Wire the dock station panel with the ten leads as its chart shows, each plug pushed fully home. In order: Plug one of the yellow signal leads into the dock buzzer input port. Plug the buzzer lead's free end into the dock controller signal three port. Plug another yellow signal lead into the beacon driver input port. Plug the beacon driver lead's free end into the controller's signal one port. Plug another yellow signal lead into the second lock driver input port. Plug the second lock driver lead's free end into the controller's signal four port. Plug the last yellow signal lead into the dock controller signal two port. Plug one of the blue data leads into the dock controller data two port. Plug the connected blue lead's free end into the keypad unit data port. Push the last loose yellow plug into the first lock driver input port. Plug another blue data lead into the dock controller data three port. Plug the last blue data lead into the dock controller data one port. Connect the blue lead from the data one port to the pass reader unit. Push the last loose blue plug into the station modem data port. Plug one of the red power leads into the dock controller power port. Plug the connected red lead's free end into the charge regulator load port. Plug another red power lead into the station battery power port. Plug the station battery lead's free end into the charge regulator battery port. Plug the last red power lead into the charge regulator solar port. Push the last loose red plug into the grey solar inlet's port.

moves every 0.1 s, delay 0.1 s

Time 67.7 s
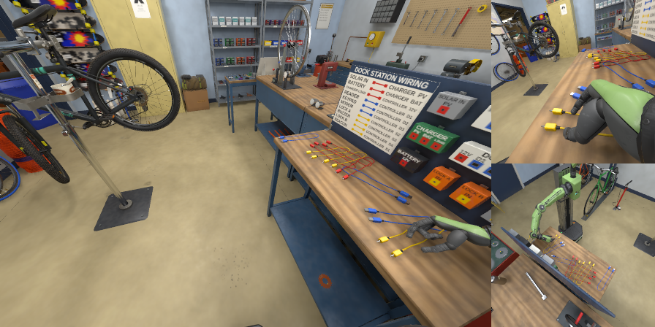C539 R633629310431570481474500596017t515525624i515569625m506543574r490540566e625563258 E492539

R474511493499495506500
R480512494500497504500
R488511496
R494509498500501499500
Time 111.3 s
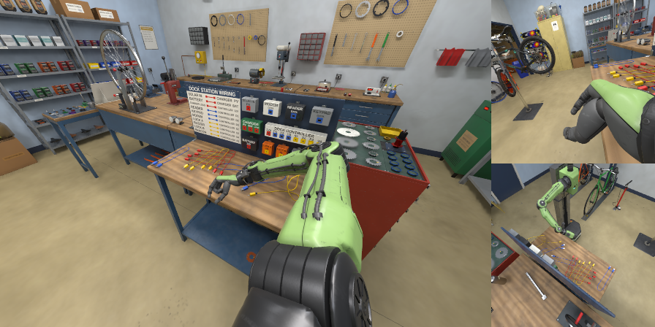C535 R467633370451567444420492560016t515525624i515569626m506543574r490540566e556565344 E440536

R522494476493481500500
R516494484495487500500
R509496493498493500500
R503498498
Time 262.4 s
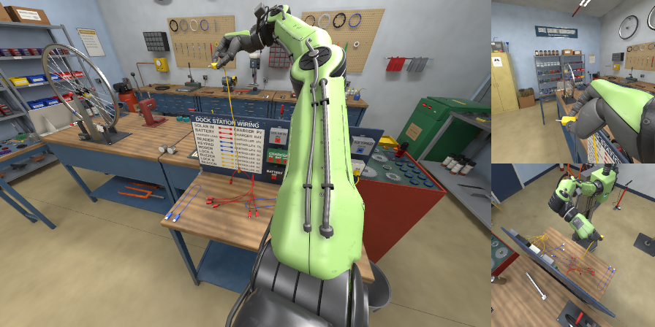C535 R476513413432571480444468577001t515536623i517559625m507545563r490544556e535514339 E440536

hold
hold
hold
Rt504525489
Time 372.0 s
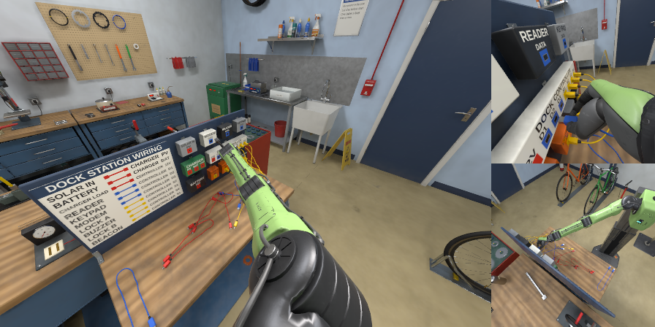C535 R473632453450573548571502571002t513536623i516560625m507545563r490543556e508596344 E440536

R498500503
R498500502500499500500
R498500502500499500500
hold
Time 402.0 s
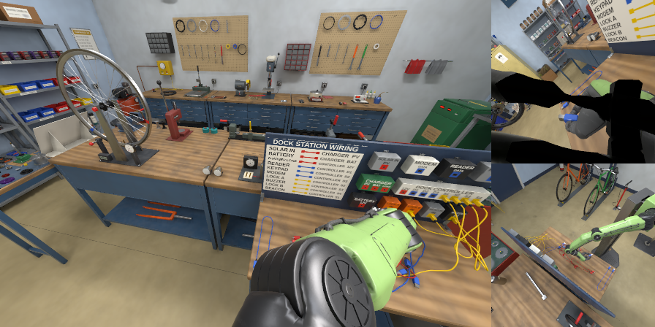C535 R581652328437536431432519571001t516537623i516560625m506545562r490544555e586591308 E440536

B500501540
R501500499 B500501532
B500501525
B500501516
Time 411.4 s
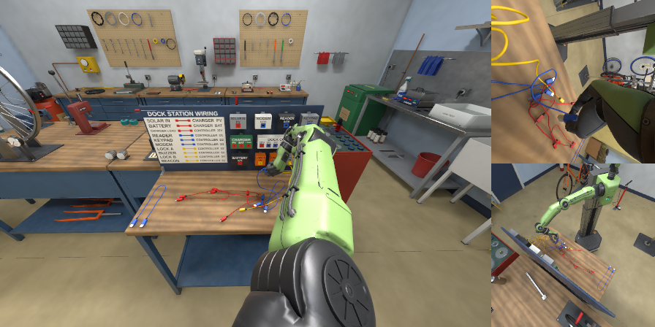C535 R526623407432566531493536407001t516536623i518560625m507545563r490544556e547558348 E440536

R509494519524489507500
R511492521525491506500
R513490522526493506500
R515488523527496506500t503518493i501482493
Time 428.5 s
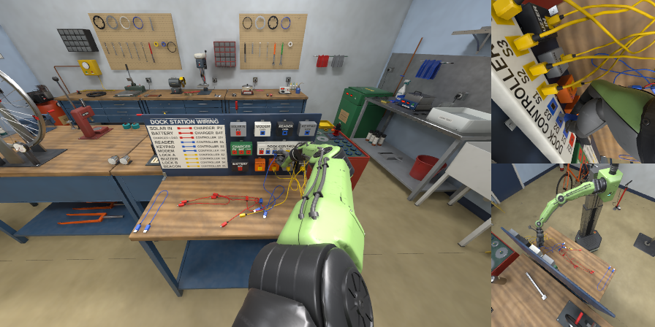C535 R542625446438506578504600496001t517537624i516559625m507546562r490543556e559568342 E440536

R498500502501502500500t501521492i504478491
Rt502523490i505476489
Rt503526488i505473487m500500501
Rt504529486i506470485r500500501
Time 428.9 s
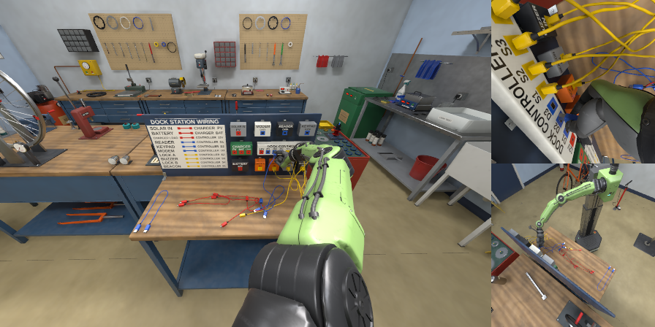C535 R542625447439505579504600497001t516537624i516560625m507545562r490544555e559568342 E440536

Rt504531485i507468483
R500499501499501499500t504529486i506469484
R499499501496502499500t504528487i506470485
R499498501493503499500t504527487i506471486
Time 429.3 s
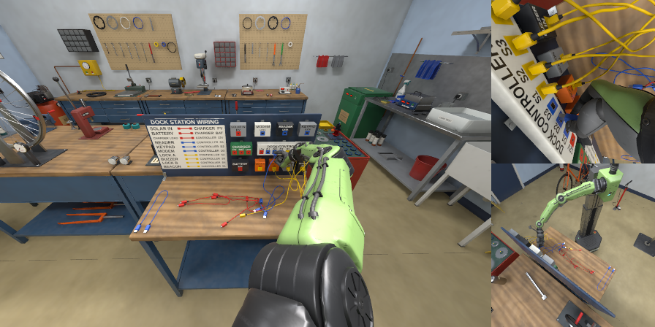C535 R542625447440507579505600495000t516537624i516560625m507545563r490544556e559568342 E440536

R499499502492504499500t503526488i505472486
R499499503494505499500
R499499504497504499500t504525489i505473487
R500499504499504499500
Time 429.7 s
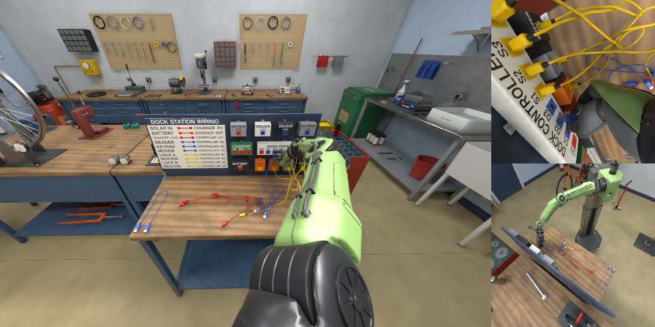C535 R542625447444515582506599485000t514538623i517560625m507545563r490544556e556564345 E440536

R501499504
R501499504500501500500
Rt506524489
hold
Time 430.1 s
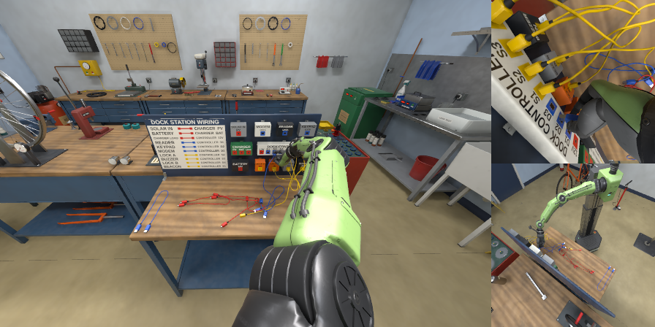C535 R542625448446516583506599484000t514538623i516560625m507545563r490544556e555563345 E440536

hold
R501500503
hold
R501499500499498501500
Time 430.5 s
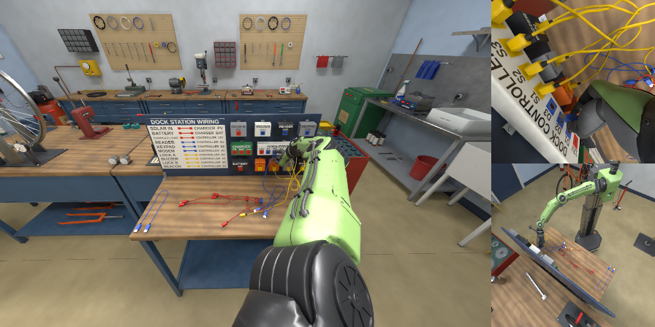C535 R541625448446517583506599484000t514537623i516560625m507545563r490544556e555563345 E440536

R502499497498496502500
R502500495497496502500
R501500492497495503500i505474488
R500499489497494503500t504518493i503481492
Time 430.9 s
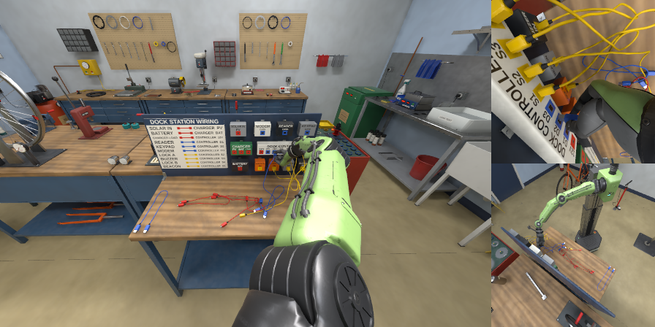C536 R542625445442518579504598481001t516537623i516560625m507545563r490544556e555563344 E440536

R501499489497495503500t502510497i502488496
R501500493498497502500
R500500498
Ri502489496
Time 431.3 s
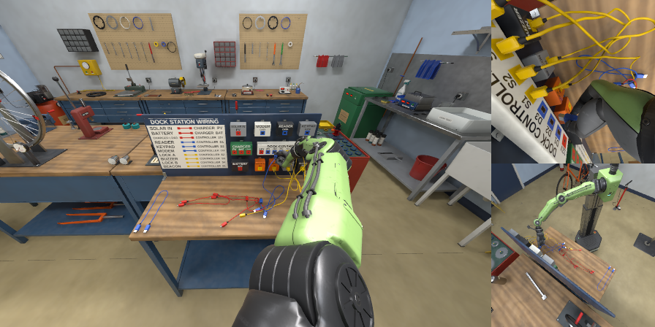C535 R542625442436518575502597477002t517536624i516560625m507545563r490544556e556565344 E440536

hold
hold
hold
R499500492497496501500t501517494i503483494r500499500
R495501484493492502500t501519493i503481493
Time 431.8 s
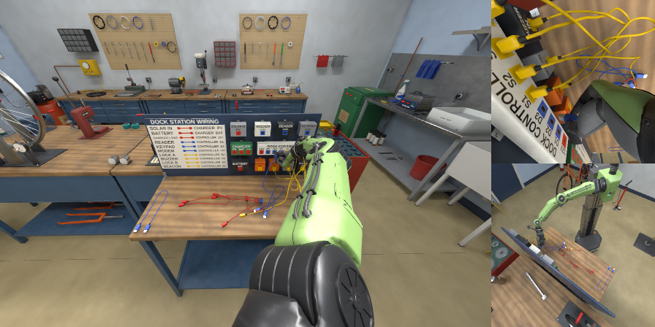C535 R542625442436518575502597477002t517536624i516560625m507546563r490544556e556565344 E440536

R481499478488488500500i503480492
R464499475484485497500t501519493
R454511479486488494500t502521492i504478491
R451525485492493492500t502526489i505474488
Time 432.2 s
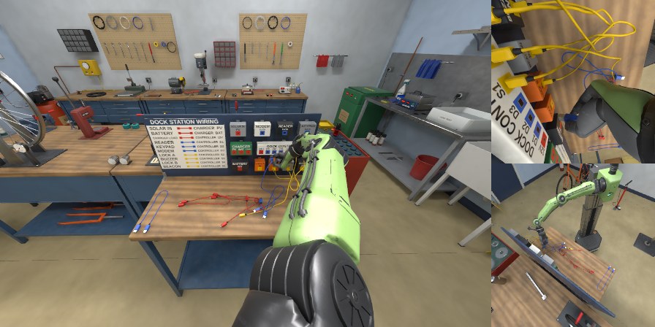C535 R533625433425530559507592462001t516536624i516560625m507545563r490543556e553562345 E440536

R459534489500498494500t502525489i505475488
R468537490507500496500i505474488
R475534488510501498500t503529486i506470485
R477528486511502499500t504533483i507467482
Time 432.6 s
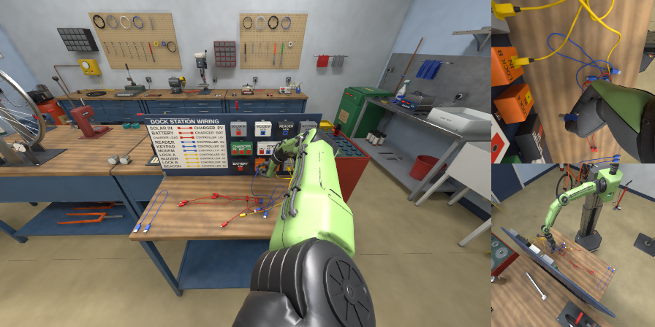C535 R516639427425538554517590461001t516537624i516559625m507545563r490543556e548558348 E440536

R478523485512503499500t504537480i508464479
R479519483513504499500t505540476i509460475
R480515481512504499500
R481511479512504498500t505539477
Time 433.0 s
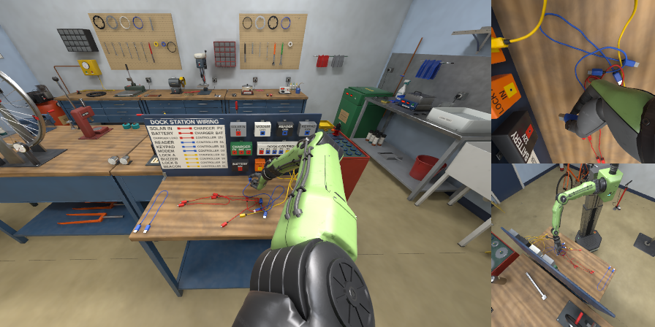C535 R506650421428528563517596477000t516538624i516559625m507545563r490543556e552561346 E440536

R484508477512504497500
R488505476512504495500
R494503475512505493500
R500503474511505491500
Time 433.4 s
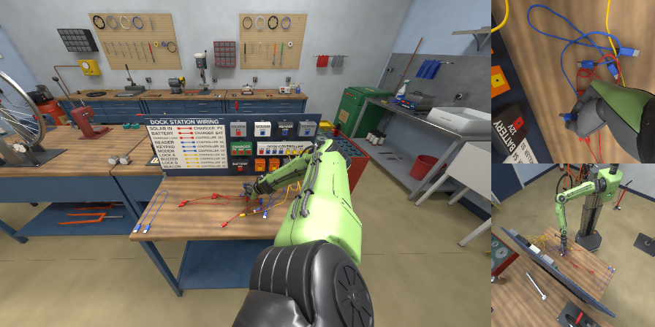C535 R499653411433519572521597494000t517538623i516560625m507546563r490543556e557565343 E440536

R507502474511505488500
R515502474510505485500
R524503473509505481500
R533504474509505477500
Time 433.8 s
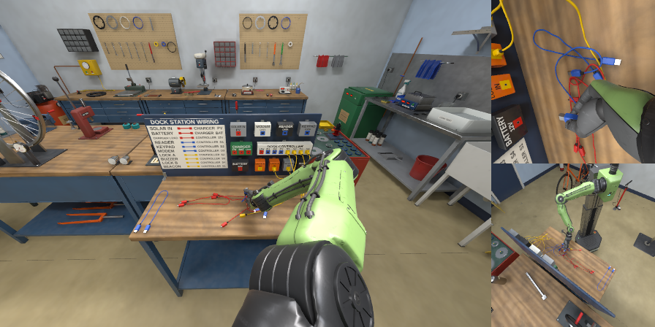C535 R502654400442518580539592507000t517538623i516560625m507546563r490543556e561570340 E440536

R541505476507505475500
R546506478505505474500
R549506481503504473500
R551506482501504473500t504538477i509459474
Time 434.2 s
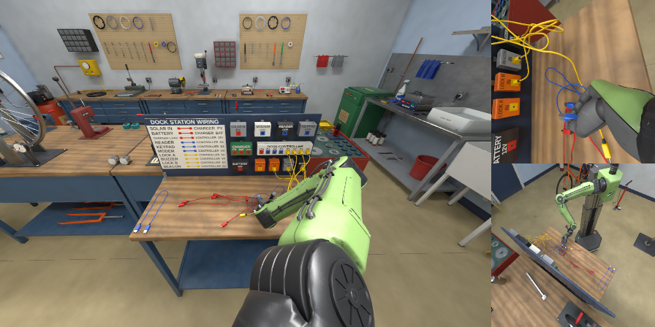C535 R519657390456528586570571512000t517538623i516560625m507545563r490543556e567574336 E440536

R551505482500503473500
R552505480498504473500
R552506479496504474500
R552508479494504475500
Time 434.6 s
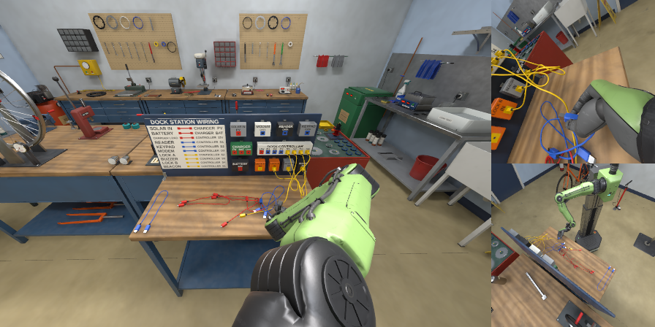C535 R542660381475543587593536508000t516538623i516560625m507546563r490543556e572576331 E440536

R551513478491503476500
R547517479489503480500
R536518483490503487500t503535480i509461476
R523516488492502493500t503536480i509460476
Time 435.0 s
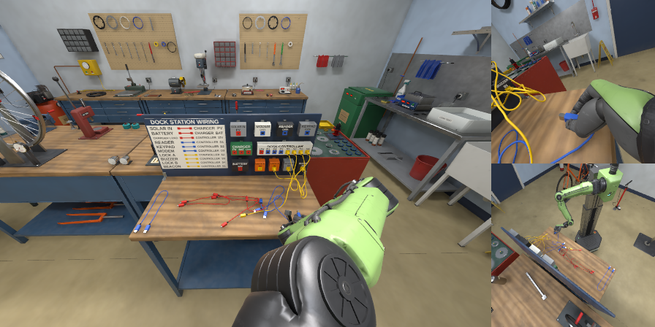C535 R565666372497559581600503502000t516538623i516560625m507546563r490543556e580581322 E440536

R510510494495501497500t501530485i507466481m500500499r500501499
Rt500523490i505472487m500500498
Rt499516493i504479491m500500499
Rt500517493
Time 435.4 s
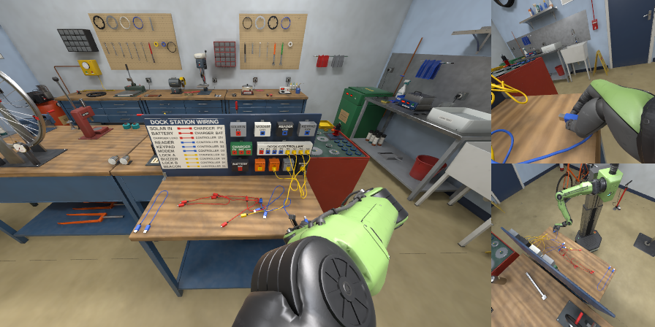C535 R572671368502565576600496500000t515538624i516560625m507546562r490544555e582584318 E440536

hold
hold
R500500500
R501500501t503519493i502480492m500500501
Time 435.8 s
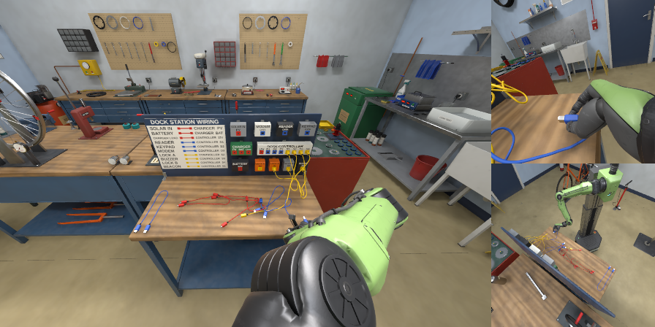C535 R572671368502565576600496500001t513536623i517559625m507546561r490544555e582584318 E440536

hold
hold
R500499500500500500500
Rt504520493i502481492r500499501
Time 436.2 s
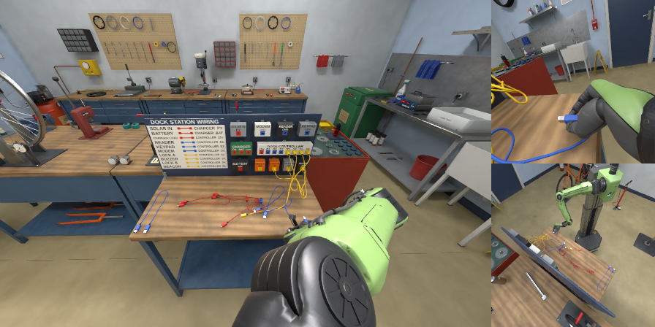C535 R572671369502565576600496500001t513536624i517559625m507546562r490544555e582584318 E440536

hold
hold
hold
hold
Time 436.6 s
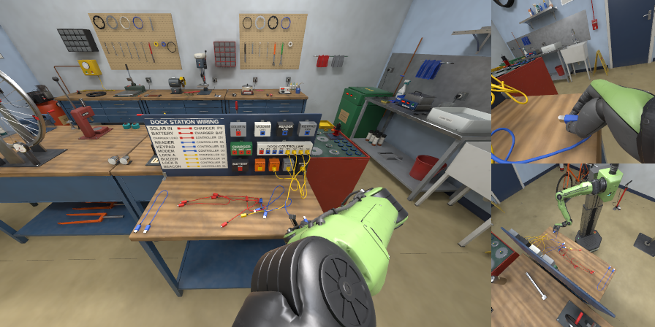C535 R572671369502565576600496500001t514536624i516559625m507546562r490543556e582584318 E440536

hold
R500503507500499501500
R500507515500499502500
R500507519500499502500
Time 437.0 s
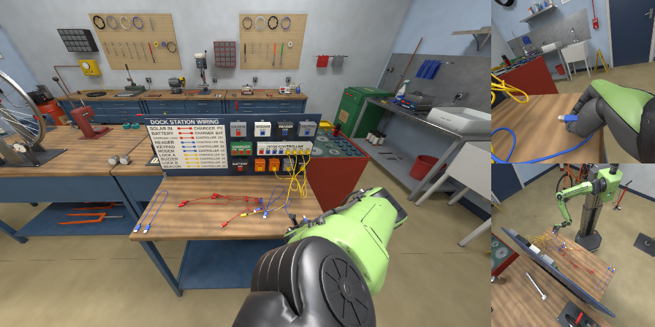C535 R572672371501565576600497501001t514536624i516559625m507546562r490543556e582584318 E440536

R501506520500498502500t505520492
R501504519
R500503516
R500501510501500500500
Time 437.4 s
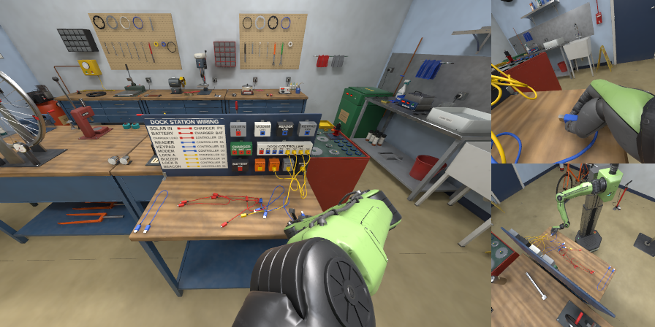C535 R572675379498564576600499503001t516536624i516559625m507546562r490543556e580586318 E440536

R500500506
R500500503
Rt501520492
hold
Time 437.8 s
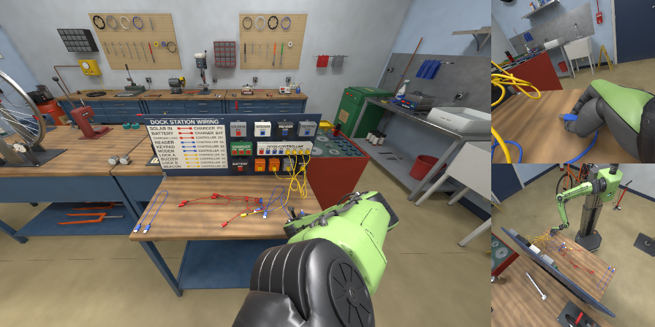C535 R572675382498564577600500503001t517536624i516559625m507546562r490543556e580588319 E440536

hold
Rt501510497i502490497
R500500499t501500500i500499500
Rt500498500i500501500
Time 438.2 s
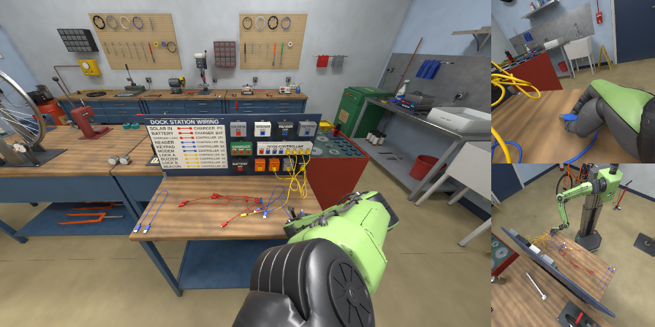C535 R572675382498564577600500503002t517536624i516560625m507546562r490543556e580588319 E440536

R500499499t500497500i500502500
R500499498t500497500i500503500
R498497498501500501500t499494500i499505500m500500502r500499502
R491489497506502505500i500505500m500497504r500499505
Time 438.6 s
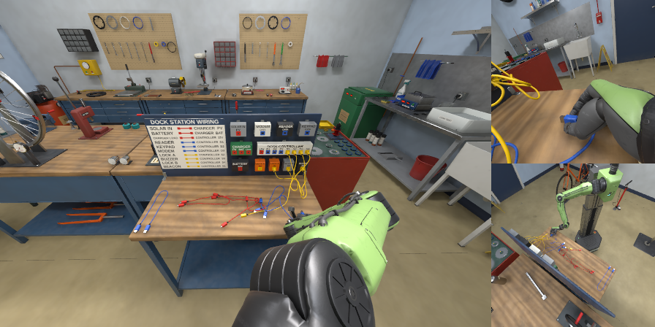C535 R572675381498564577600500503008t517532624i516563625m507546562r490543556e580587319 E440536

R482480497512504511500t499496500m499498508r500499505
R472474501519509520500i500501500m499499504r500499506
R466472505525513529500t499499500m500500503r500499505
R466473507526515533500m500500502r500499504
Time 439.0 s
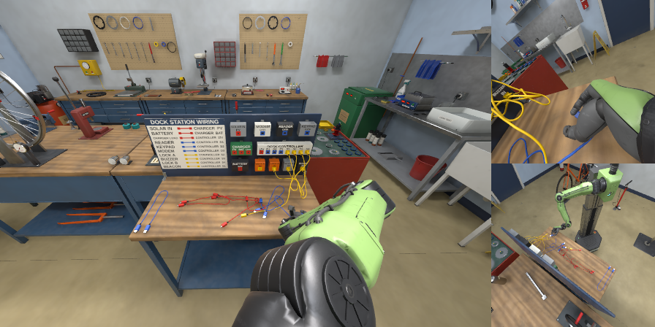C535 R563665382494544589597523495013t516527624i515567625m506543569r490541563e578582323 E440536

R469475508525515535500t499498500i499501500
R472477508524515535500i500501500m500500502
R473478508523516536500i500501500m500500502
R474480507522516536500m500500502
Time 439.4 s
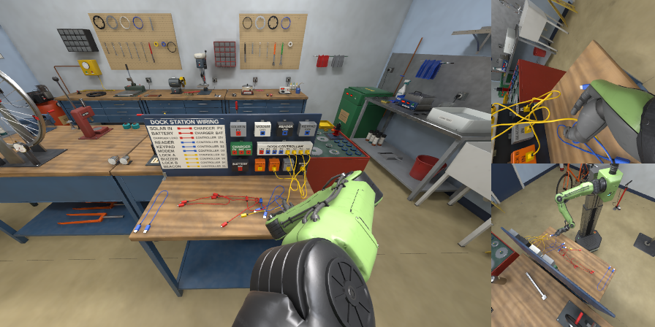C535 R550653385503507600570571493015t515526624i515568625m506543571r490540566e573579329 E440536

R476480507521515536500m500500502
R477481506521515537500m500500502
R477482506520515538500m500501502
R478484505519515538500
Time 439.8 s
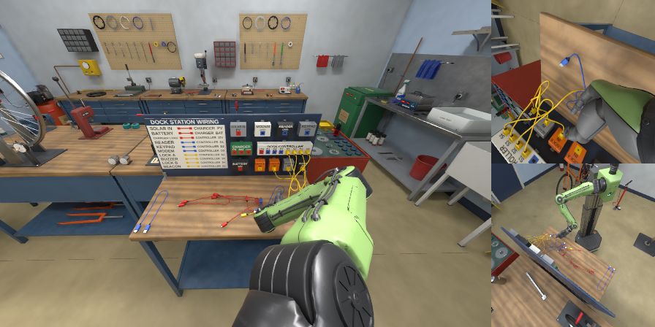C535 R540644388530484594521597510015t515525624i515569625m506543573r490540566e569578333 E440536

R479485504518515538500
R481486503518516538500
R481488502517516539500
R482490501516516539500
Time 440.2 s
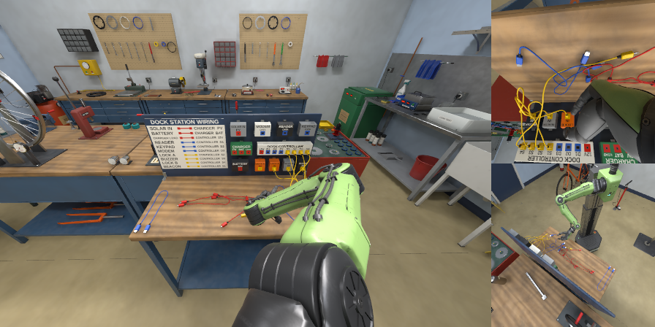C535 R532637389561487579470588537016t515525624i515569625m506544574r490540566e566577336 E440536

R483491501516516539500
R484493500516516539500
R485494500515516539500
R484494500515516539500
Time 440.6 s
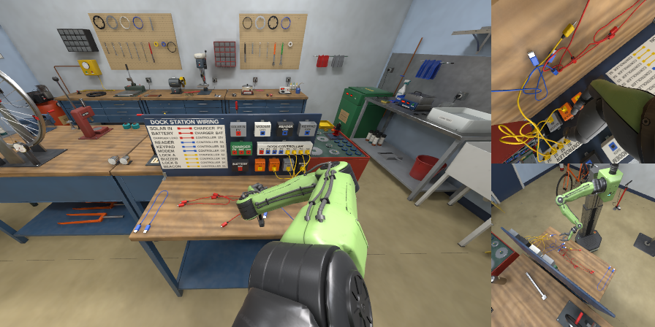C535 R526635389578513561441548565016t515525624i515569625m506544574r490540566e564577337 E440536

R484494500514517539500
R485495500514517539500
R485496500514517539500
R485495501514518539500
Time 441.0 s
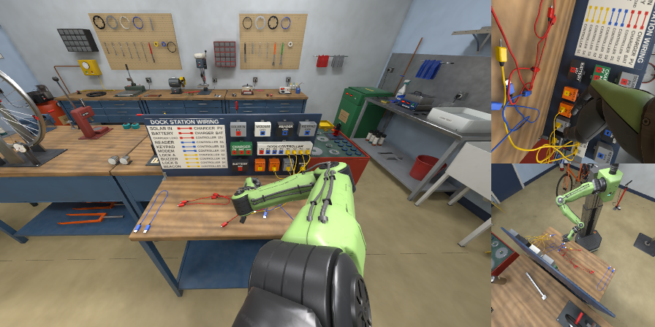C535 R518634388574549547448497585016t515525624i515569625m506544574r490540566e562578338 E440536

R486495501513518539500
R487494501514518539500
R487494501514518539500
R489494501514518538500
